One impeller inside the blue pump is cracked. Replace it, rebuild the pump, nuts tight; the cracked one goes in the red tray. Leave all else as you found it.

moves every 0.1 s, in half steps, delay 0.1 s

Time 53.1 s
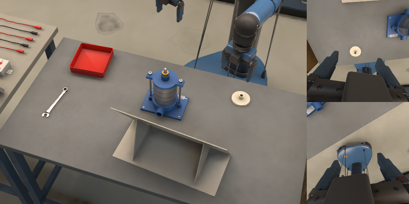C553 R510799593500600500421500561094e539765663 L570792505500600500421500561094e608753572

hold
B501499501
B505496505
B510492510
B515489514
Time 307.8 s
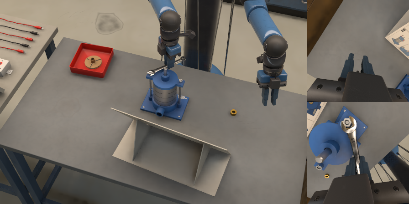C553 R511815538500600500450500587012e492766616 L601813485504594466401500490022e591767585

R528490530500484498500
R530484532502472500500
R534478536502454500500
R534472540500438500500
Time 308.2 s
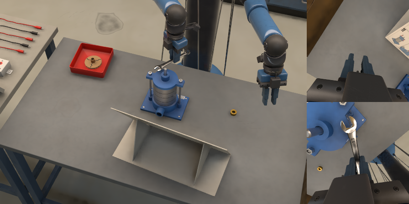C553 R517813545500600500436500577012e492767620 L601813486504594466401500490022e591767585

R526472538500436500500
R514478528500440500500
R492494506502440500500
R472508484502438500500
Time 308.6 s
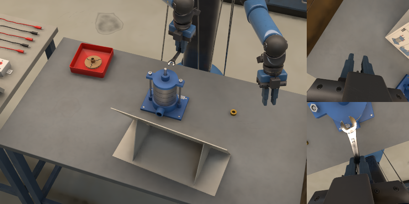C553 R522807552500600500408500539012e492767623 L601813486504594466401500490022e591767585

R462516470500434500500
R458518466500430500500
R456520464500430500500
R456522462498434500500
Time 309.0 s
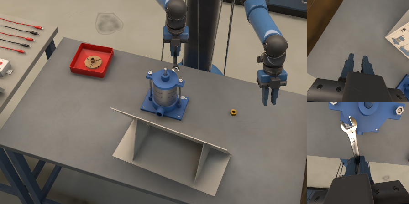C553 R513811545500600501401500488012e491767620 L601813486504594466400500490022e591767585

R462518470498450500500
R472512478498468500500
R486506488500484502500
hold
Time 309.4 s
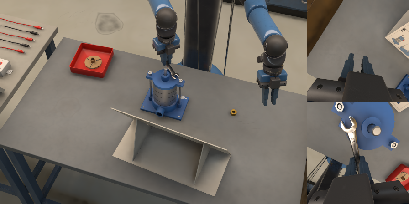C553 R506815539501600500410501457012e491766617 L601813486504594466400500490022e591767585

hold
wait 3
R500500502
hold
hold
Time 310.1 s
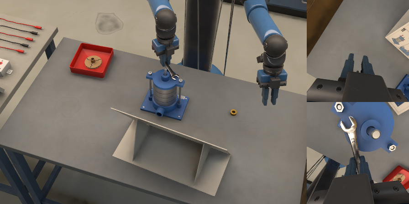C553 R506815539500600501411500455012e491766617 L601813486504594466401500490022e591767585

hold
R504500494
R510500486
R514498482500498500500
R514498482
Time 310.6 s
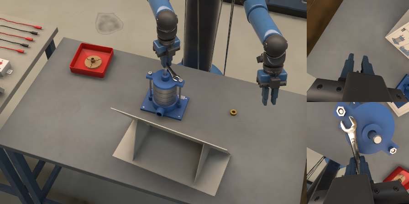C553 R508815537500600501411500455012e492766614 L601813486504594466401500490022e591767585

R514498484498498500500
R512498484
R506500490
hold
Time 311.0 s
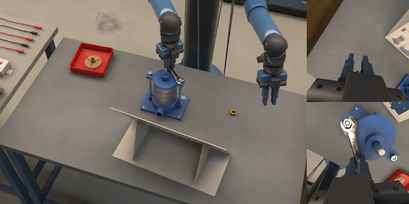C553 R510815534499600500411500454012e493765611 L601813486504594466401500490022e591767585

R500498498
hold
hold
R506500502500508498500
R512500506500520498500
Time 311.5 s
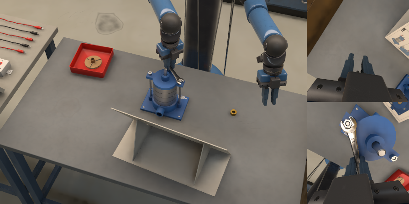C553 R510815534499600500411500454012e493765611 L601813486504594466400500490022e591767585

R522498510500534500500
R532498510500546500500
R540498508500554500500
R542498506500556500500
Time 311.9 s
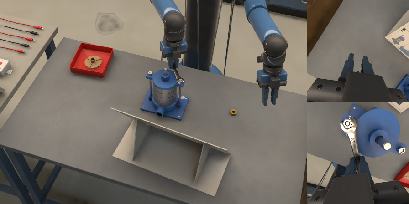C553 R516815536500600501402500480012e494765612 L601813486504594466401500490022e591767585

R544498500500558498500
R544498496500558498500
R544498492498558498500
R542498486498558498500
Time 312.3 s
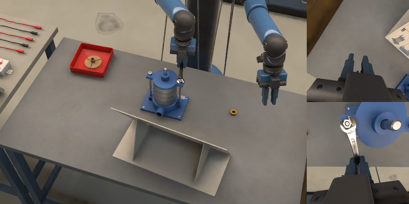C553 R525815536500600501403499522012e497764610 L601813486504594466401500490022e591767585

R542498482498558498500
R540498478498558498500
R538498472498558498500
R534498470498558498500
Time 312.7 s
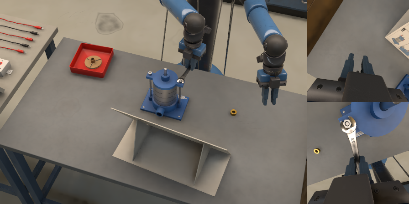C553 R532815533500600501417499556012e500763606 L601813486504594466401500490022e591767585

R532498466498558500500
R528498462498558500500
R524498458498560498500
R520498456498560498500
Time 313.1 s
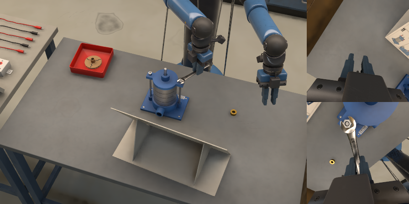C553 R539815526500600501451499587012e506758596 L601813486504594466401500490022e591767585

R516498454498560498500
R512498450496560498500
R506498450496560500500
R502498448498562500500
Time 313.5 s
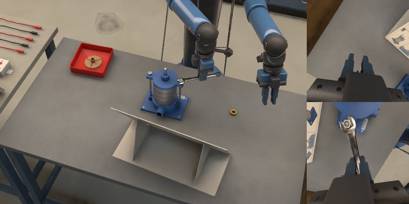C553 R542815519500600501486499599012e508754590 L601813486504594466401500490022e591767585

R496498448498562500500
R492498448496562500500
R486498448496562500500
R482498452496558500500
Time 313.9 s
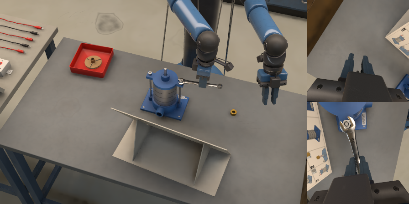C553 R542815509501600502532498595013e510746579 L601813486504594466401500490022e591767585

R484498462496546502500
R486498470496534502500
R488498476
hold
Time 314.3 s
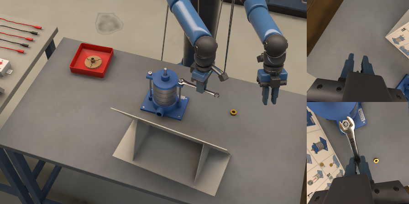C553 R540815505501600502553498585013e510743576 L601813486504594466401500490022e591767585

hold
R494498488494504502500
R498498492496498500500
R500498498498492500500
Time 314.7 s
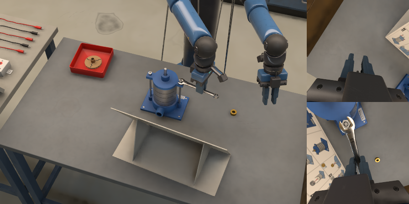C553 R540815504500600501553499585013e510744577 L601813486504594466400500490022e591767585

R506498502498488500500
R518498500498490500500
R530498496498494500500
R534496494
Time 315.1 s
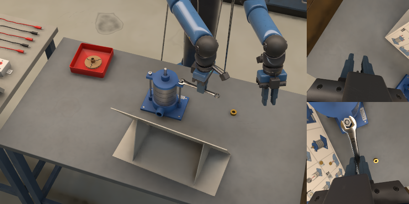C553 R541815504501600500548499588012e511744577 L601813486504594466400500490022e591767585

R534492498500496500500
R528482516500494500500
R516474538500494500500
R482476558500490500500
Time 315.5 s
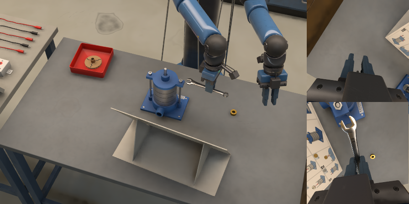C553 R549813506500600500545500589012e514745579 L601813486504594466401500490022e591767585

R447480570500486500500
R421488571502484500500
R411496565502482500500
R406504561502480500500
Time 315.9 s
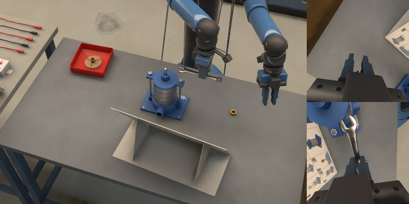C553 R537809520501600499535500594012e503758596 L601813486504594466400500490022e591767585

R404508557502478502500
R404510553500478502500
R402512551500476502500
R402516551502476502500
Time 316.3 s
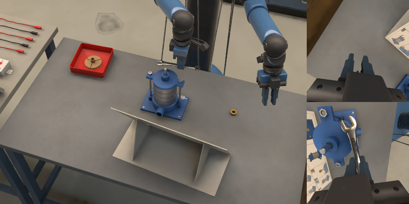C553 R519810531501600499521501598012e496764608 L601813486504594466400500490022e591767585

R402520549502478500500
R400524545500478500500
R400528541500478502500
R402536537500480502500
